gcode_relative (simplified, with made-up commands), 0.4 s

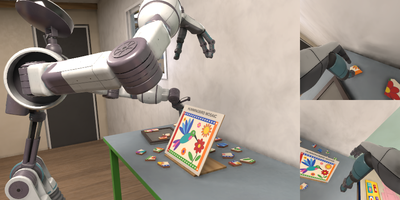R 649 -244 546, 0 0 -100, 100 0 0, 119, tips 21 -14 152, 30 130 154, 6 130 155. L 871 485 60, 9 -6 -99, -44 -90 2, 16, tips 22 -32 153, 23 -83 155, 8 -55 93. Base. Camera 221 -1223 538, 23 96 -16, 97 -24 -6

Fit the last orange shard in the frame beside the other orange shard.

T2 G91 G1 X1.4 Y-0.1 Z-4.7 A0.0 B0.0 C0.0 S16.1
